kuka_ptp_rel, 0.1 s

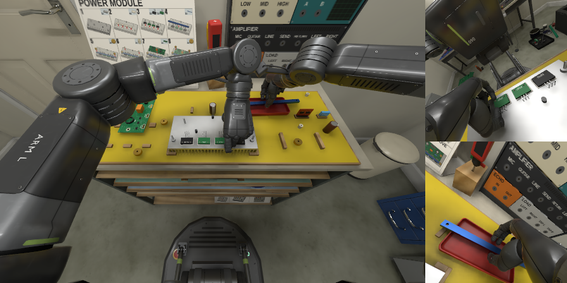R joints 125 46 -115 105 69 -60 67, 593 -201 47, 0 0 -100, 100 0 0, 26, tips 15 26 124, 24 67 125, 6 66 126, -10 40 65, -21 39 59. L joints 105 2 -90 73 128 -104 -100, 412 -43 42, 0 7 -100, 100 4 0, 9, tips 18 -31 106, 19 -63 107, 7 -45 63, -10 -43 56, -22 -42 51. Torso joints 149. Base. Head 0 45. Camera 181 -2 410, 54 0 -84, 0 -100 0

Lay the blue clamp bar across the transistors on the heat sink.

R: GRIP(24.9)
L: GRIP(0.0)
